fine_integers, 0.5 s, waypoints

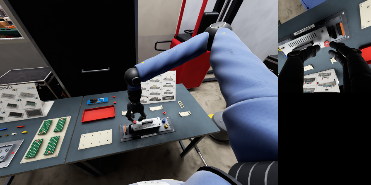R 545 -80 131, 0 -1 -100, 44 90 -1, 26, tips 0 -25 177, 15 24 178, -15 24 178. Base. Head -12 43. Camera 139 -21 776, 71 -14 -69, -20 -98 0
54469,-7991,13145,-7101,-30574,95,2620,0,-2489,17663,1517,2393,17779,-1517,2368,17801,0,0,0,-2015,7494

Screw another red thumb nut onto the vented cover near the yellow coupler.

56279,-14297,13763,4635,-31048,20,2638,0,-2520,17672,1517,2486,17791,-1517,2463,17802,2,11,10,-2035,7497
